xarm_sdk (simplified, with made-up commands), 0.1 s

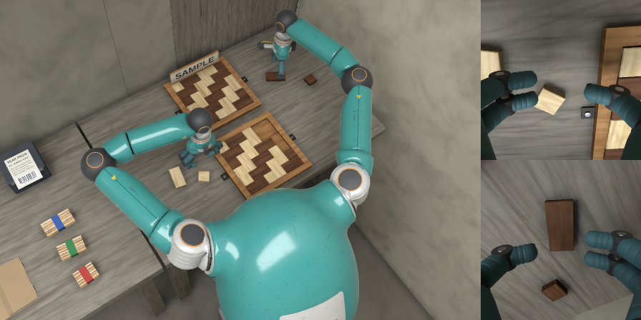R 653 -288 54, 0 0 -100, 95 -32 0, 44, tips 0 -31 130, 12 30 131, -12 30 131. L 407 90 42, 1 -1 -100, 10 -100 1, 44, tips 0 31 130, 12 -30 131, -12 -30 131. Base. Camera -292 314 1423, 42 -22 -88, -37 -93 5
right.set_servo_cartesian([653.1, -288.0, 53.6, -180.0, 0.1, 71.2])
right.set_gripper_position(299)
right.move_thumb(0.0, -31.4, 130.0)
right.move_index(11.5, 30.0, 130.9)
right.move_middle(-11.5, 30.3, 130.9)
left.set_servo_cartesian([406.9, 89.8, 42.5, 179.7, -0.3, 5.5])
left.set_gripper_position(298)
left.move_thumb(0.0, 31.2, 130.0)
left.move_index(11.5, -30.2, 130.8)
left.move_middle(-11.5, -30.0, 130.7)
base.move(0.0, 0.0, 0.0)

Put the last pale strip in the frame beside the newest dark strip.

right.set_servo_cartesian([653.7, -285.8, 44.6, -180.0, 0.1, 71.2])
right.set_gripper_position(302)
right.move_thumb(0.0, -31.6, 130.1)
right.move_index(11.5, 30.3, 131.0)
right.move_middle(-11.5, 30.5, 130.9)
left.set_servo_cartesian([398.1, 137.1, 41.5, 180.2, -0.3, 4.0])
left.set_gripper_position(299)
left.move_thumb(0.0, 31.4, 130.0)
left.move_index(11.5, -30.3, 130.7)
left.move_middle(-11.5, -30.1, 130.6)
base.move(0.0, -0.2, 0.0)
